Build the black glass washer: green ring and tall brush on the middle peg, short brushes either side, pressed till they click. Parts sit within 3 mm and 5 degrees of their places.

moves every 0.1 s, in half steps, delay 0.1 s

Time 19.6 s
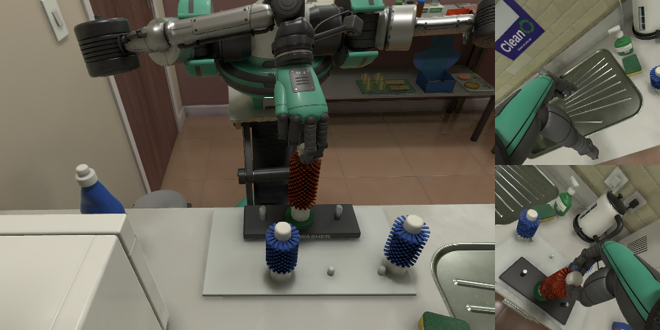C540 R521586356500600500513500401021t515529625i524564625m506564625r490541559l479541554e434553394 L612557352499600500493500600096t515512623i521394624m504394625r487393622l472396602e638561436

Rt500502500i500499500m500499500r500501500
Rt500499500i500501500m500501500r500499500
Rt500499500m500502500r500499500
Rt500498500i500502500m500502500
Rt500498500i500503500m500503500
Rt500495500i500505500m500504500r500500501l500500501
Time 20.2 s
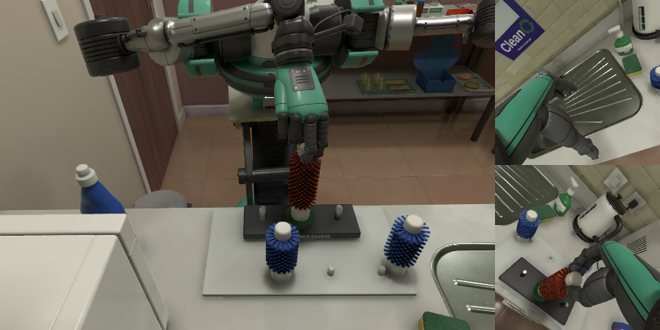C540 R521585356500600500513500401024t515527625i524566625m506566625r491541559l479541554e434553394 L612557352499600500493500600096t515512623i521394624m504394625r487393622l472396602e638561436

Ri500503500r500500502l500499502
Rt500498499r500498503l500498503
Rr500499503l500498503
hold
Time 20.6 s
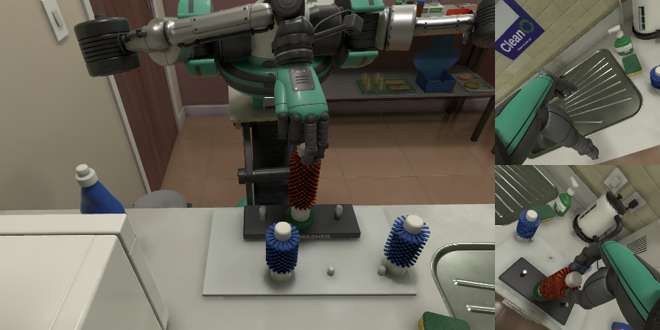C540 R521585356500600500513500401032t515523625i524570625m506570625r491539562l479539556e434553394 L612557352499600500493500600096t515512623i521394624m504394625r487393622l472396602e638561436

Rr500500502l501500502
hold
Rr500500502
Rl500501501
R498496500r499501501
R498486500l500500501
R500476500
